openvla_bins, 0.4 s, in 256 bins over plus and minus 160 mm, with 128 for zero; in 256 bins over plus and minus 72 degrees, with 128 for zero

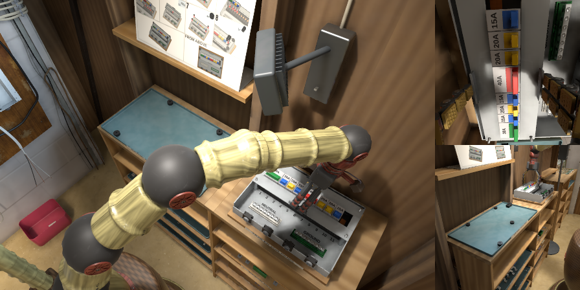R 272 143 929, -11 53 84, -62 62 -48, 115. Base. Camera 919, -1 -61 -79

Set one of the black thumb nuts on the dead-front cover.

128 127 128 128 128 128 242 128 128 128
